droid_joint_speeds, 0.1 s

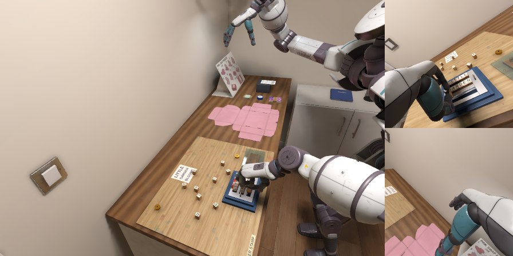R joints 115 60 -47 115 -101 107 -134, 620 -311 1375, 0 0 -100, 100 0 0, 119, tips 21 -14 152, 30 130 154, 6 130 155. L joints 92 83 -88 134 38 -51 59, 568 319 937, 10 -1 -100, -98 17 -10, 3, tips 24 -41 133, 27 -73 135, 9 -56 78. Torso joints 475. Base. Camera 642 915 1644, 19 -81 -56, -98 -18 -8

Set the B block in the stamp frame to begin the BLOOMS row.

[0.00, -0.01, 0.00, 0.00, 0.00, 0.00, 0.00, 0.00, 0.000, 0.000, 0.000, 0.000, 0.000, 0.000, 0.000, 0.000, 0.000, 0.09, 0.00, -0.10, -0.01, 0.00, 0.01, 0.01, 1.00, 0.000, 0.000, 0.000, 0.000, 0.000, 0.000, 0.000, 0.000, 0.000, 0.001, 0.000, 0.000, 0.00]
